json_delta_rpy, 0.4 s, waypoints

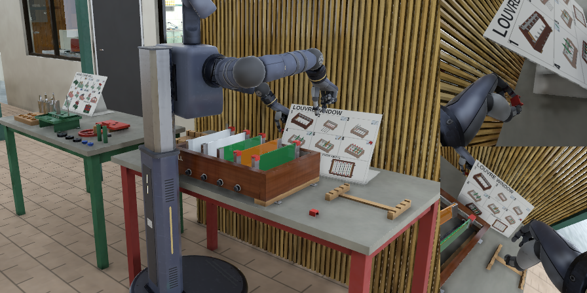R 341 -421 330, 0 0 -100, 96 30 0, 20, tips 15 22 124, 15 71 125, 7 44 74, -10 41 65, -21 39 59. L 574 49 127, 1 0 -100, -85 53 -1, 8, tips 15 -29 124, 16 -60 125, 6 -45 63, -10 -42 56, -22 -42 51. Base. Camera -855 -1612 683, 52 81 -28, 84 -54 -1

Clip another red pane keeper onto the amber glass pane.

{"right": {"position": {"x": -0.6, "y": 0.1, "z": 0.1}, "rotation": {"roll": 0.1, "pitch": -0.2, "yaw": 0.9}, "thumb": {"thumb_x": 0.1, "thumb_y": 0.1, "thumb_z": 0.0}, "middle": {"middle_x": 0.0, "middle_y": -0.9, "middle_z": -1.0}, "ring": {"ring_x": 0.0, "ring_y": 0.0, "ring_z": 0.2}, "little": {"little_x": 0.0, "little_y": 0.6, "little_z": 0.1}}, "left": {"position": {"x": -93.5, "y": -10.3, "z": 25.4}, "rotation": {"roll": 0.1, "pitch": 0.6, "yaw": -9.1}, "grip": 0.00, "thumb": {"thumb_x": 4.9, "thumb_y": -36.0, "thumb_z": -16.0}, "index": {"index_x": 6.8, "index_y": 32.9, "index_z": -17.7}, "middle": {"middle_x": 0.0, "middle_y": 0.0, "middle_z": -0.1}, "ring": {"ring_x": -0.8, "ring_y": -1.4, "ring_z": -0.7}, "little": {"little_x": 0.5, "little_y": 0.7, "little_z": 0.2}}}
